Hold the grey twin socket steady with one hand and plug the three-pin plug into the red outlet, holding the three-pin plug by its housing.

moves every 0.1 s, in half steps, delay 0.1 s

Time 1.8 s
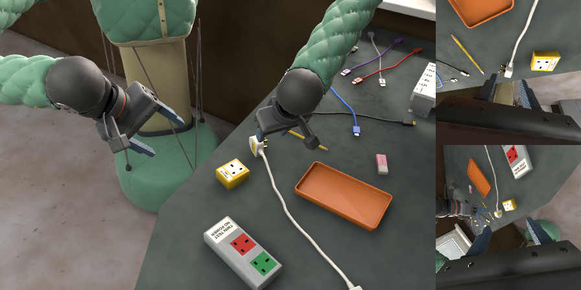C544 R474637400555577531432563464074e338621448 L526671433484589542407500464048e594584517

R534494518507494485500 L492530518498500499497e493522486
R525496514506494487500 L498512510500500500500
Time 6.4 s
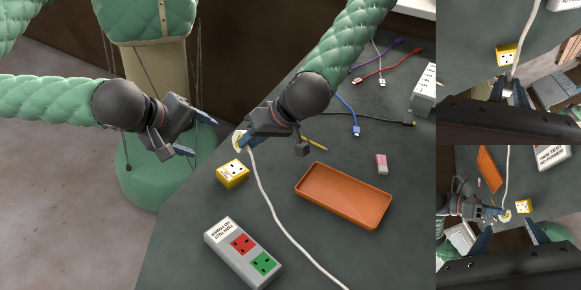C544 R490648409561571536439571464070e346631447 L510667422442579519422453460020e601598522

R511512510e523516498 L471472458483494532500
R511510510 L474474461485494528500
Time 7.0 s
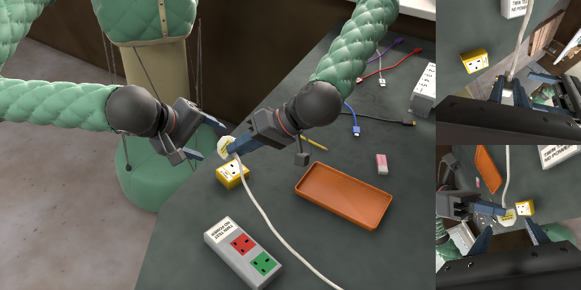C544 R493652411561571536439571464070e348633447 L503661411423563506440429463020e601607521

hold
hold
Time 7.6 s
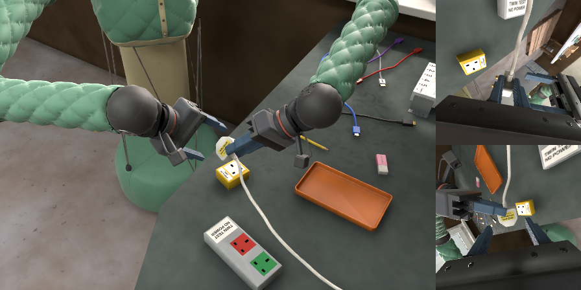C544 R495654411561571536439571464070e350634447 L503661411422563506440429464020e601607521

R529532518502502501500 L499496502
R525528518
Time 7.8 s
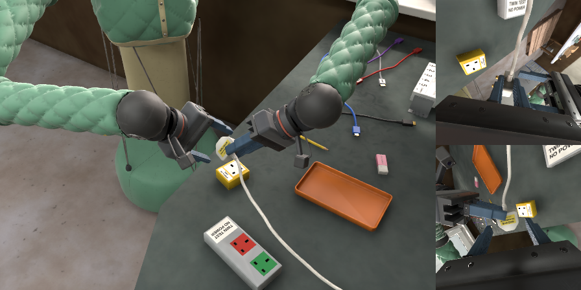C544 R498657413560571537439571464070e352636447 L503661411422563506440429463020e601607521

R518524517
R508512511
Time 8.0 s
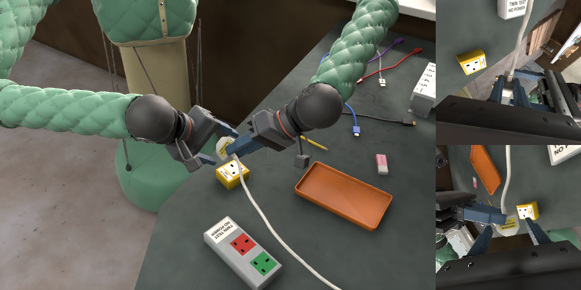C544 R501661415560571537438571465070e354638447 L503661411422563506440429464020e601607521

L497496501
hold
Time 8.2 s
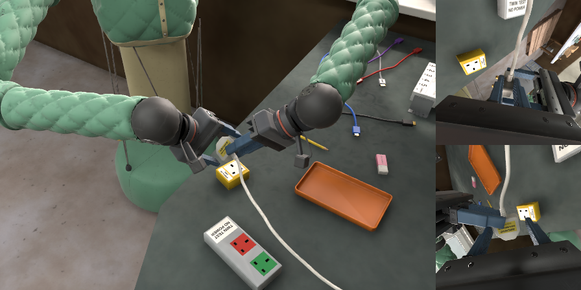C544 R502662415560571537438571465070e354638447 L503661411422563506440429464020e601607521

R497496501500500500460
R499496502500500500460
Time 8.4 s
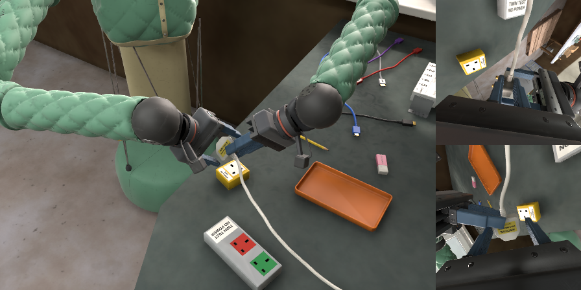C544 R502662415560571537438571465070e354638447 L503661411422563506440429463020e601607521

R499496502498500499460
R497496501498500499460
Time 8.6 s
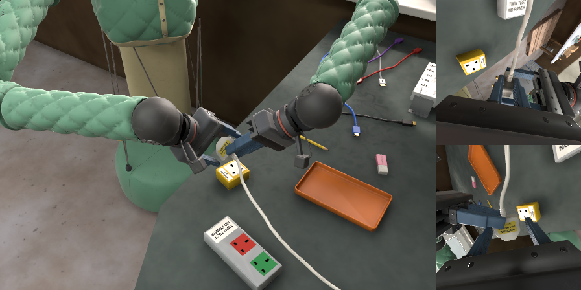C544 R502662415560571537438571465052e354638447 L503661411422563506440429463020e601607521

R496498500500500500490
R497496501500500500490
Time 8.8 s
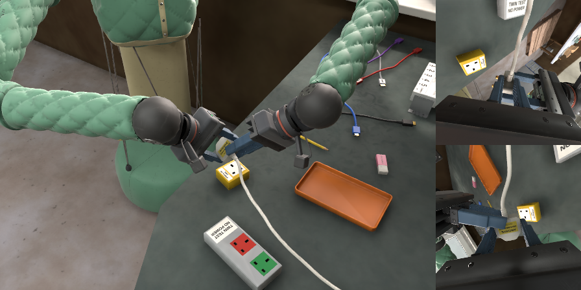C544 R502662415560571537439571465049e354638447 L503661411422563506440429464020e601607521

R497498501500500500490
hold
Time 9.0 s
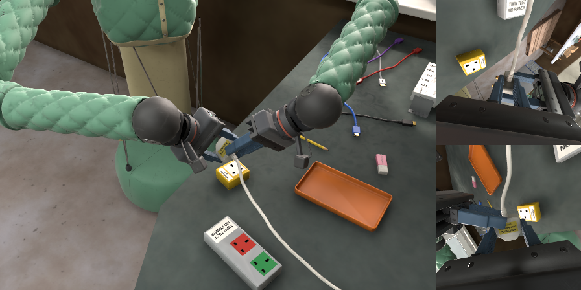C544 R502662415560571537439571465049e354638447 L503661411422563506440429463020e601607521

hold
hold
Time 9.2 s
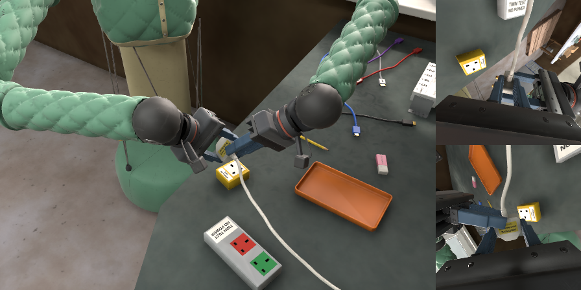C544 R502662415560571537439571465049e354638447 L503661411422563506440429463020e601607521

hold
L498496504500500500516
hold
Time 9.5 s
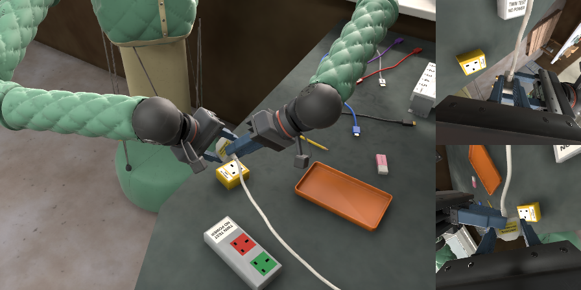C544 R502662415560571537439571465049e354638447 L503661411422563506440429463020e601607521

hold
hold
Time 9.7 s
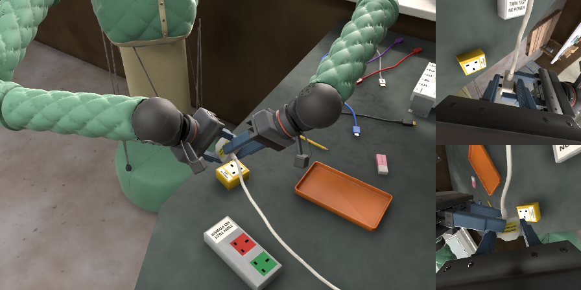C544 R502662415560571537439571465049e354638447 L503661411422563506440429463036e601607521

L508488502
L527472499e497494496
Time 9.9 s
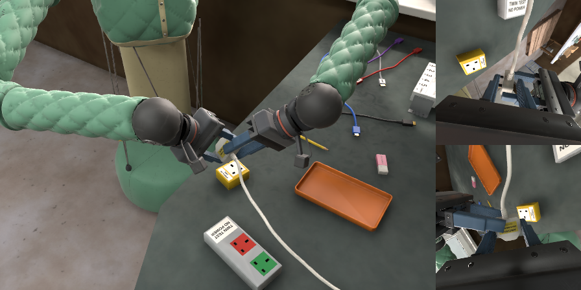C544 R502662415560571537439571465049e354638447 L504660411422563506440429463036e602607522

L550454497e500486500
L567440498499500497500e504482506
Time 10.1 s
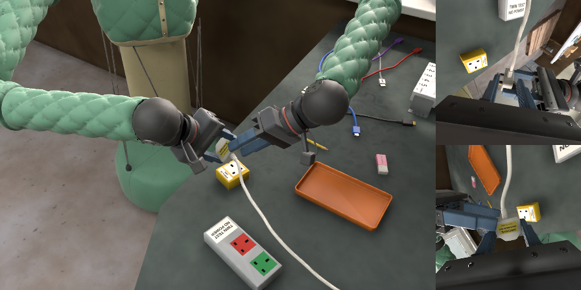C544 R502662415560571537439571465049e354638447 L509656410422563506440429463036e603605523

R499498493499504502500 L563456503495496491500e507484512
R501494474501512507500e520484494 L538482509490490480500
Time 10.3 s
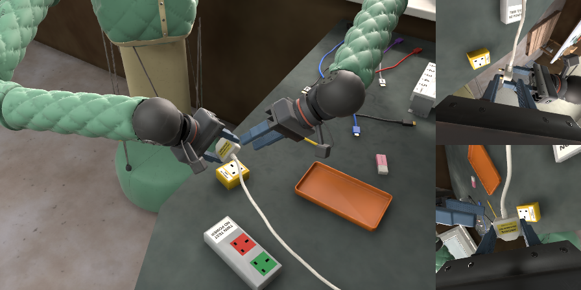C544 R502662415560571536438570465048e354638447 L516651410424565504439430464036e605602526

R502496457502522514500 L508516517488486470500
R503498442500528518500 L492530516487484467500
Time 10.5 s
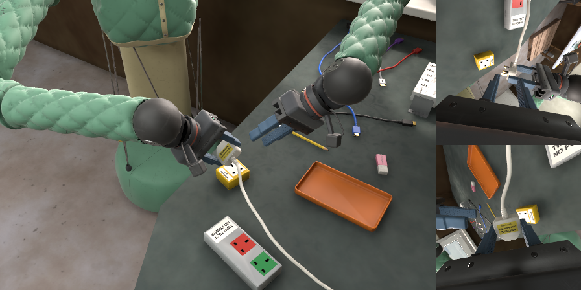C544 R503662410559574533432568471049e356634446 L517653412431572497434435463036e606598530

R504500434501532521500 L484534510486484469500
R507498433501534521500 L481536507486484469500
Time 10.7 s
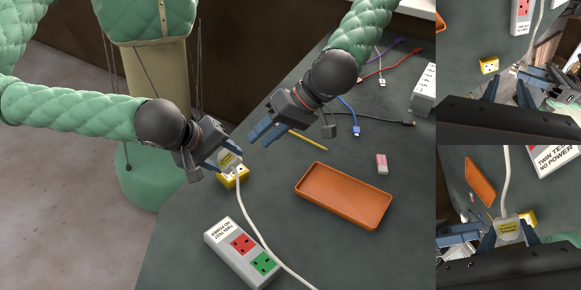C544 R503662403557578527425563479049e359631445 L516657413439579490429441463036e607595531

R505500432501534521500e553460490 L480536504486484469503
R504498434501534522500 L479534503485484466500
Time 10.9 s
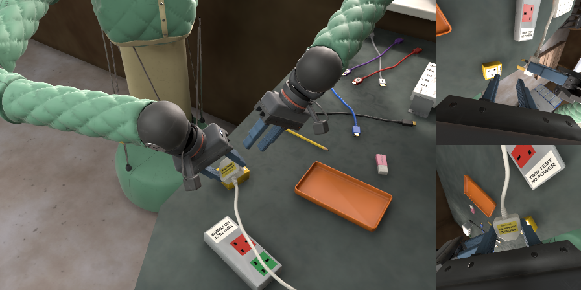C544 R504663396554582521418557489049e362626444 L514661413449584483425447461039e606591531

R505498438501534522500 L478532501487484467506
R504500444501534521500 L477530498486484469500e463454461
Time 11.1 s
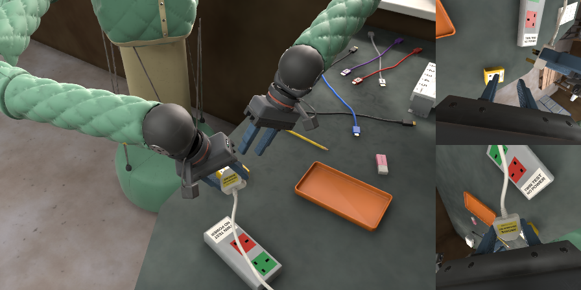C544 R505663389549586516413550500049e367622443 L512665413460589476421454459045e604586529

R503502446503534521500 L476532495486484469507
R500506452503532521500 L476528491486484469500
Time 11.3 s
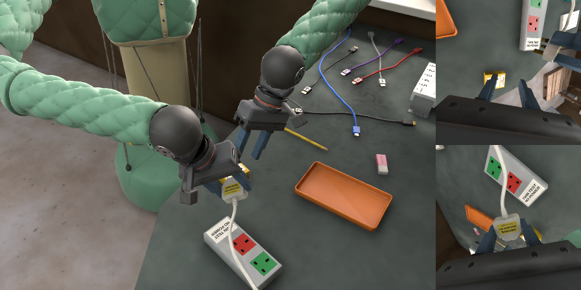C544 R506664383544589511411543511049e372618443 L510668412472591469419460457052e600580526

R503506460501534521500 L475528486487484467507
R503508466501534522500 L474526484487484467500
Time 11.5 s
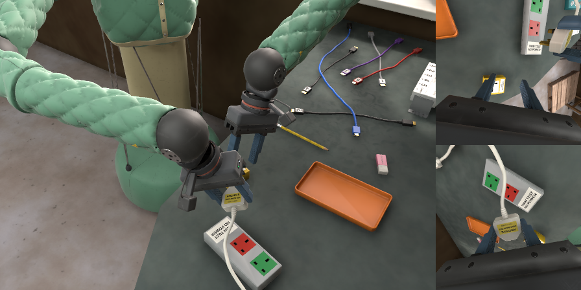C544 R506665379539592508410536523049e377616443 L508672411484592463417467454059e595576520

R503506470501534522500e573476503 L474526479487484467507e436494428
R503510475502534523500 L472522474484484468500
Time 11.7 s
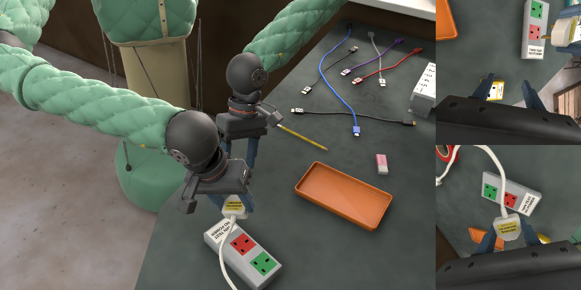C544 R507666375532595504410529534049e382612443 L505675409497591459417475451066e589573514

R501512478501534522500 L472520469484484468507e428514422
R501512483501532521500 L470518464484484468500e428528422
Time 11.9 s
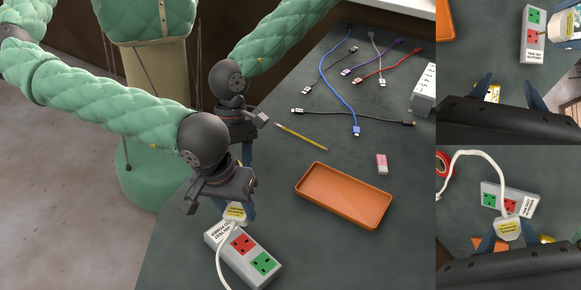C544 R507668373524597502413521545049e388610444 L503677405509588454417481447073e582573508

R501512487501532521500 L469516457486484469506e424540421
R501514489503534521500 L468512450487484467500e408530418
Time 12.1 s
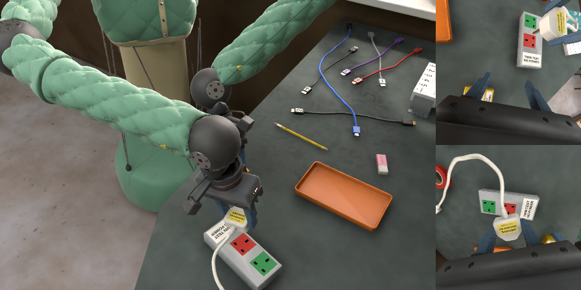C544 R507669371517598500417514555049e393609444 L500679401521584450419487443079e576576501

R502512492503532521500 L468508445486486469506e397520419
R499510493501530521500 L469504444487486472500e397516428
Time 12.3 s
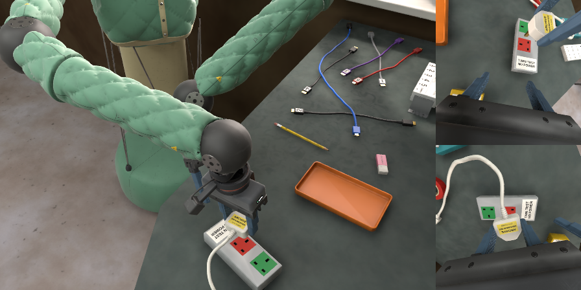C544 R508672370510600500424507564049e400608445 L497680394533578448421493440085e566576493

R500506496500526518500 L474500451489488477500
R499506497500520513500 L480498462491492481500
